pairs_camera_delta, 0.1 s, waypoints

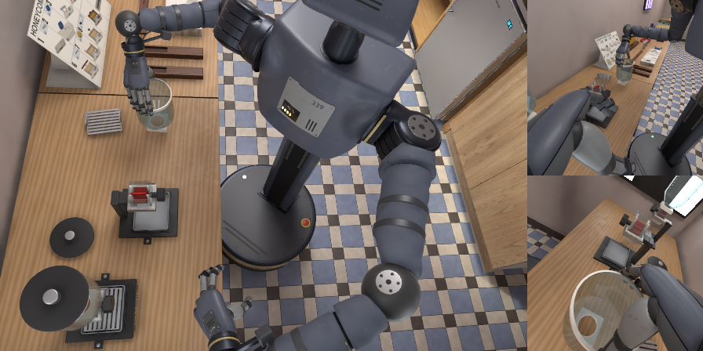R -360 -258 1193, 3 39 92, 2 92 -39, 96, tips 15 -21 119, 22 116 119, 4 113 123, -13 109 121, -28 101 104. L -68 240 808, 27 -15 95, 72 69 -9, 76, tips 15 -1 124, 23 -92 125, 7 -92 126, -10 -40 65, -21 -39 59. Base. Camera 2020, 15 -39 -91

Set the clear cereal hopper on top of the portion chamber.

R: position x=+4 y=-4 z=-25 rotation rx=-0.2 ry=-0.4 rz=-0.5 thumb thumb_x=-3 thumb_y=+20 thumb_z=+4 index index_x=-2 index_y=-23 index_z=+7 middle middle_x=+1 middle_y=-13 middle_z=+2 ring ring_x=+1 ring_y=-7 ring_z=+2 little little_x=+0 little_y=+2 little_z=-1 | L: position x=+1 y=+0 z=+0 rotation rx=+0.2 ry=+0.4 rz=+0.4 thumb thumb_x=+0 thumb_y=+0 thumb_z=+0 index index_x=+0 index_y=+0 index_z=+0 middle middle_x=+0 middle_y=+0 middle_z=+0 ring ring_x=+0 ring_y=+0 ring_z=+0 little little_x=+0 little_y=+0 little_z=+0 | base forward=+0 left=+0 turn_left=+0.0
